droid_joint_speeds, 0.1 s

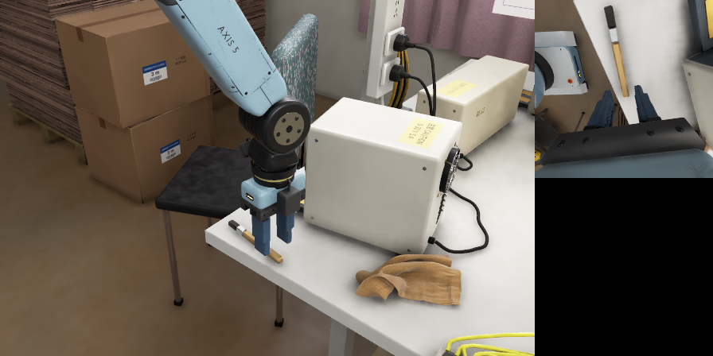R joints -18 36 -12 114 13 32 79, 736 89 801, -1 0 -100, 99 15 -1, 38. Camera 381 -464 1335, 45 72 -53, 85 -53 0

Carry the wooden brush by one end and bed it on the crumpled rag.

[0.12, 0.09, 0.11, 0.03, 0.10, -0.17, -0.11, 0.59]
